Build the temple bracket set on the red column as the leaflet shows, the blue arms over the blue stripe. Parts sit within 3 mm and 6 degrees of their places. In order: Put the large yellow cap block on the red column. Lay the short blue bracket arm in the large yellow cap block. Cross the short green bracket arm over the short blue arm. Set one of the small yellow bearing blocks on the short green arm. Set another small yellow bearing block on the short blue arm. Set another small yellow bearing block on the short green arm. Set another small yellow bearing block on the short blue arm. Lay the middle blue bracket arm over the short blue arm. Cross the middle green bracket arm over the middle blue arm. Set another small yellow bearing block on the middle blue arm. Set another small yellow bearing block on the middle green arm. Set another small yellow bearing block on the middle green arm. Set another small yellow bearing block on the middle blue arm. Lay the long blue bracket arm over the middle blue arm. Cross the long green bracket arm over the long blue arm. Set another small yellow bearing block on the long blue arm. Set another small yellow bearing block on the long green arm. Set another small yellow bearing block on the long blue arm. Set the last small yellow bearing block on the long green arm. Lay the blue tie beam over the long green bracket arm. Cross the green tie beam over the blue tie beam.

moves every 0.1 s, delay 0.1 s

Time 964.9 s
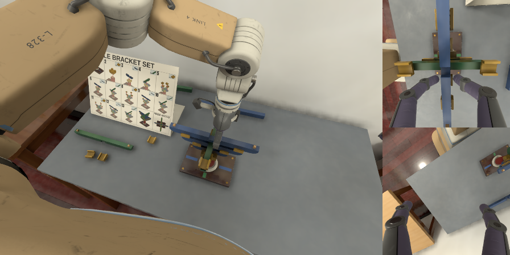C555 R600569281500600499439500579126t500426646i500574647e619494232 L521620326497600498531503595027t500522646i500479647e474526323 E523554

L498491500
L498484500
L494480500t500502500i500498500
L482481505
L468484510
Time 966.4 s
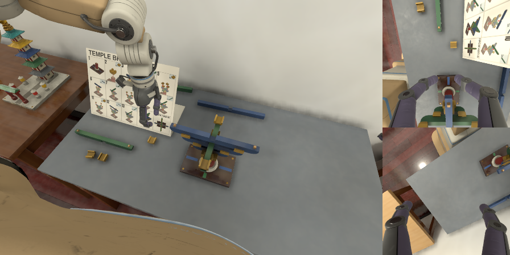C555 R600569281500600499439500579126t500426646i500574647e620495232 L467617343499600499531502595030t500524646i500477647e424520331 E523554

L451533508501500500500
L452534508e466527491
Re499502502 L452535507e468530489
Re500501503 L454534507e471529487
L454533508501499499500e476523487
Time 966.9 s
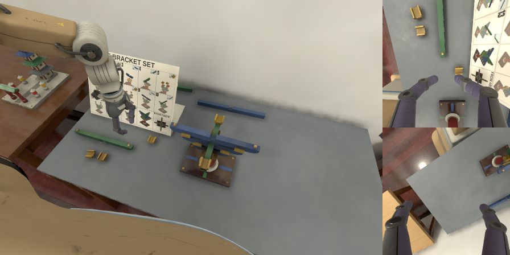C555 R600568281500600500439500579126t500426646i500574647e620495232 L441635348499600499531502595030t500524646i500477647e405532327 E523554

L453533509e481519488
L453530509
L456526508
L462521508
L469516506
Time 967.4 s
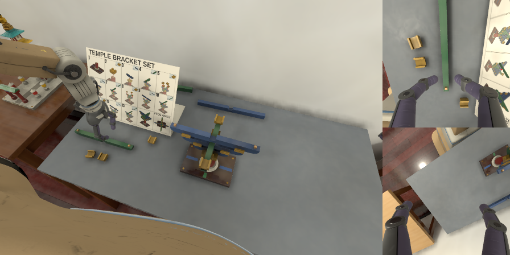C555 R600569281500600499439501579126t500426646i500574647e620495232 L415653354500600499531501595030t500524646i500477647e395544321 E523554

L481509504
L489504502e498507496
L497500500e500505499
L499499498501500500500
hold
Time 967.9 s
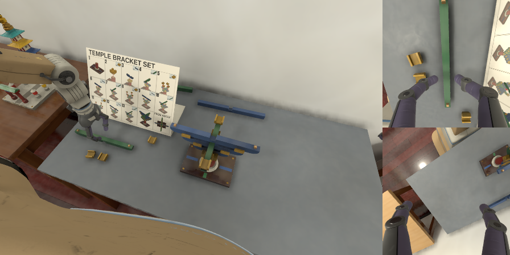C555 R600569281500600499439501579126t500426646i500574647e620495232 L410656355500600499531501595030t500524646i500477647e394547320 E523554

hold
hold
hold
L501498499
L503498498
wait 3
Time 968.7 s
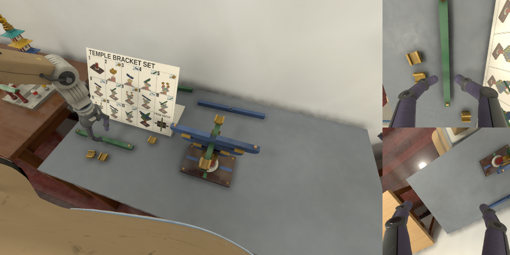C555 R600569281500600499439501579126t500426646i500574647e620495232 L410656355500600500531500595030t500524646i500477647e394547319 E523554

L501502499
L501507499
L500513498
L500517498
L501518499
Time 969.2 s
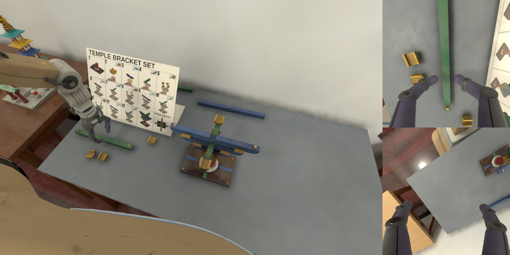C555 R600569281500600499439501579126t500426646i500574647e620495232 L410661355500600500531500595030t500524646i500477647e395549320 E523554

L501516499
L501512499
L500508498t500496500i500505500
L500504499
L500502499t500496500i500505500
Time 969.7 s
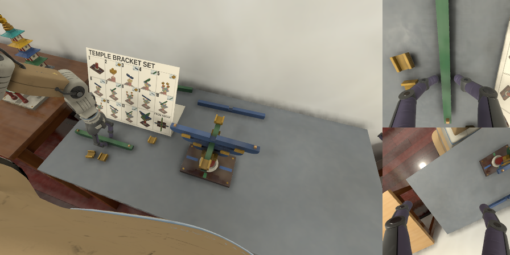C555 R600569281500600499439501579126t500426646i500574647e620495232 L411668355500600500531500595027t500522646i500479647e399554321 E523554

L500500499t500496500i500505500
Lt500496500i500505500
Lt500496500i500505500
Lt500496500i500505500
Lt500495498i500508497
Lt500484493i500524488
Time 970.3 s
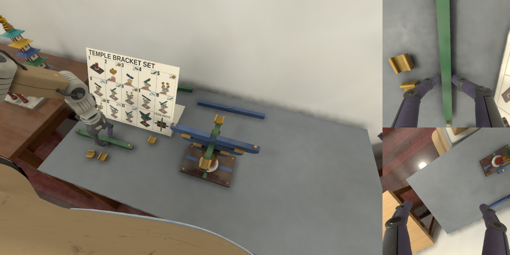C555 R600569281500600499439501579126t500426646i500574647e620495232 L410669355500600500531500595015t500517646i500485647e400555321 E523554

Lt500474486i500538476
L501497499t500472484i500540473
L501495499t500472484i500541473
L501492498
L500489498
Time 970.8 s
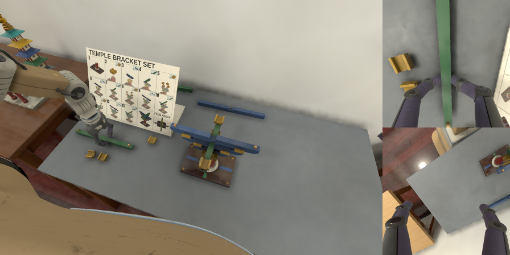C555 R600569281500600499439501579126t500426646i500574647e620495232 L410668355500600500531500595011t500514645i500487646e399555321 E523554

L500485499
L501481499
L500480499
L500482499
L500486498
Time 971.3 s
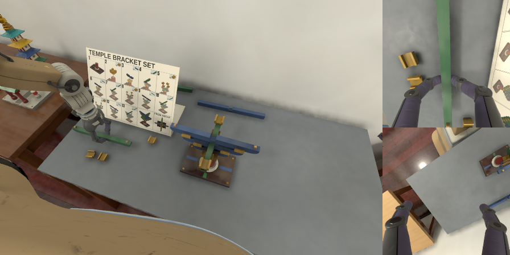C555 R600569281500600499439501579126t500426646i500574647e620495232 L411661355500600500531500595011t500514645i500487646e396550320 E523554

L501490498
L501493499
hold
hold
hold
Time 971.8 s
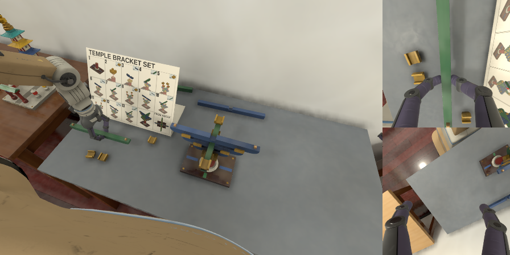C555 R600569281500600499439501579126t500426646i500574647e620495232 L411657355500600500531500595011t500514645i500487646e394548319 E523554

L501495498500501501500
L504491497500502501500
L511484494500504500500
L519478491500507500500
L526471487500511500500
L532466485500514500500
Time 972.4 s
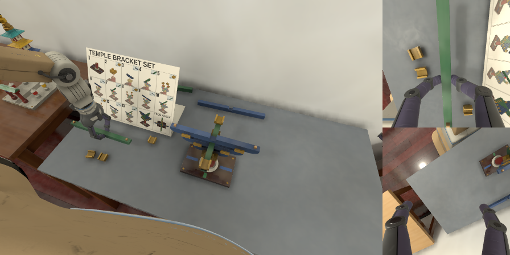C555 R600569281500600499439501579126t500426646i500574647e620495232 L415652353500600500536500593011t500514645i500487646e393545319 E523554

L535464484500516500500
L535464484499517501500e510483509
L535463484499518501500
L535465484499519501500
L535467484500519500500
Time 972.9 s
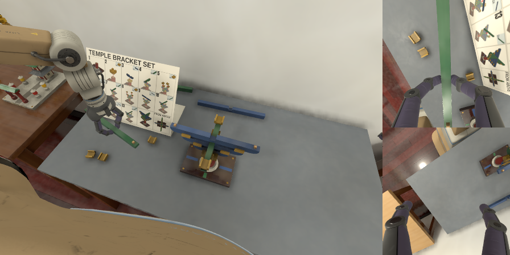C555 R600569281500600499439501579126t500426646i500574647e620495232 L432634346499600500562500579011t500514645i500487646e394536321 E523554

L535468485500519500500
L536469486499520500500
L536472486499520501500e531476514
L537475487500519501500e534474513
L539476487500519500500e537473510
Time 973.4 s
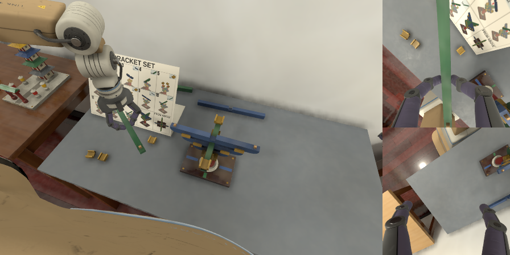C555 R600569281500600499439501579126t500426646i500574647e620495232 L452617338498600501587501549011t500514645i500487646e408524327 E523554

L541479486500519500500e538477509
L541481487500519500500e541481507
L544484487500520500500e544485506
L545488487500520500500
L546491487500519500500
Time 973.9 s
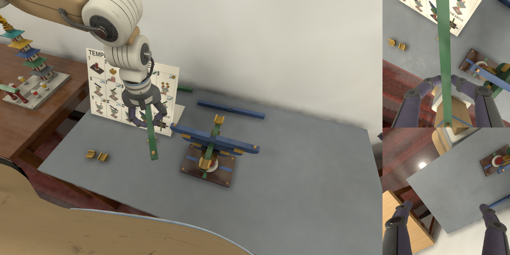C555 R600569281500600499439501579126t500426646i500574647e620495232 L474608332498600502599502516011t500514645i500487646e430515331 E523554

L547494488500518500500
L549497488500518500500
L550500488500518500500
L550503488500517499500
L546506489501514499500
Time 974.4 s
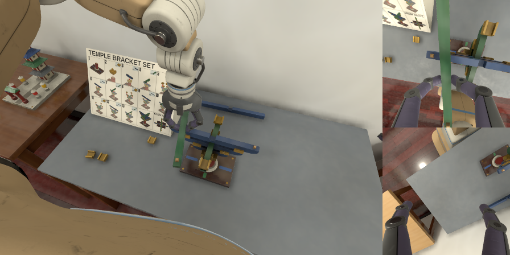C555 R600569281500600499439501579126t500426646i500574647e620495232 L497607326498600502599503486011t500514645i500487646e450514329 E523554

L537507491501511499500
L528507493501508499500
L515507497
L505507499500501499500
L500506499
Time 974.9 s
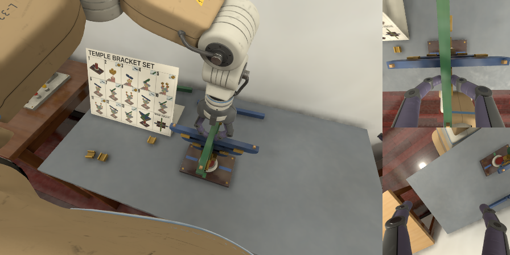C555 R600569281500600499439500579126t500426646i500574647e619495232 L515611322499600503595503468011t500514645i500487646e467518325 E523554

L498503499
L498501499
hold
hold
hold
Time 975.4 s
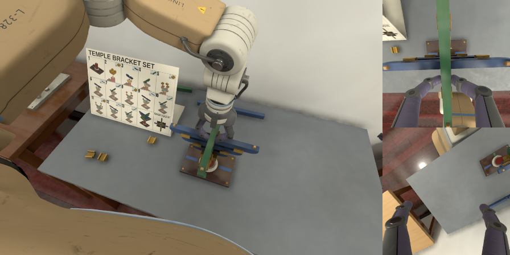C555 R600569281500600499439500579126t500426646i500574647e620495232 L515613322499600503595502468011t500514645i500487646e468519325 E523554

hold
hold
L498499500
L497499500
L497499500
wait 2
L498500499501501500500
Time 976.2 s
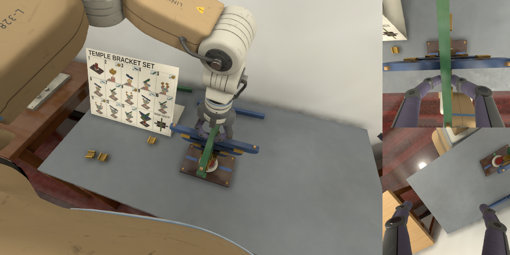C555 R600569281500600499439500579126t500426646i500574647e620495232 L515613323499600503595502468011t500514645i500487646e467519325 E523554

L498502499501501501500
L498504499
L499506499
L499506499
L498504499
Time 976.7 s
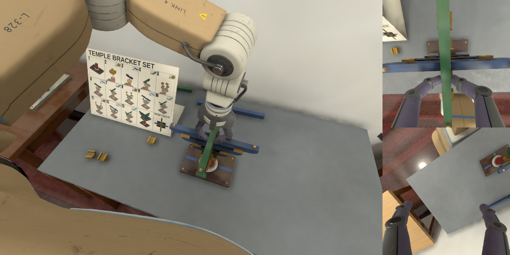C555 R600569281500600499439500579126t500426646i500574647e620495232 L515616323498600504594503467011t500514645i500487646e468521325 E523554

hold
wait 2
L499499499
L499501500
L499502500
L498503499
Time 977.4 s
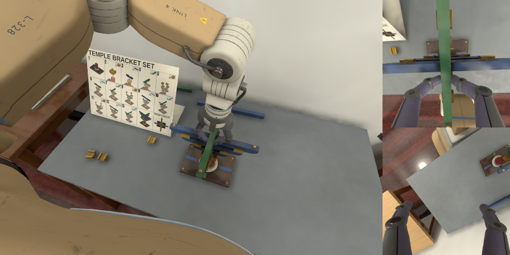C555 R600569281500600499439500579126t500426646i500574647e620495232 L515617323498600504594503467011t500514645i500487646e469522325 E523554

L498503499500499499500
L499504499
L499503500
L499503500
hold
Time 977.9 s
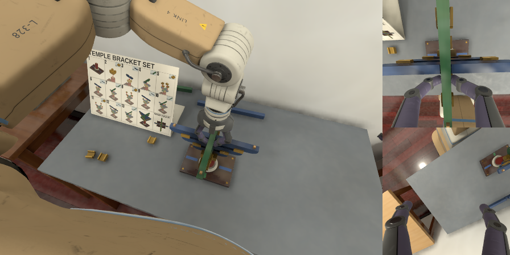C555 R600569281500600499439500579126t500426646i500574647e620495232 L515620323499600504595502468011t500514645i500487646e469524325 E523554

L499501499
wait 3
Lt500486494i500523489
Lt500499500i500501500
Lt500502500i500498500
Lt500504500i500496500
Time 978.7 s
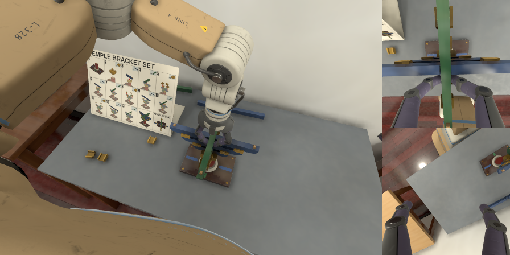C555 R600569281500600499439500579126t500426646i500574647e620495232 L515620323499600504595502468014t500515645i500485647e469524325 E523554

Lt500504500i500497500
Lt500503500i500497500
Li500497500
Lt500501500i500497500
Lt500502501
hold
Li500499500
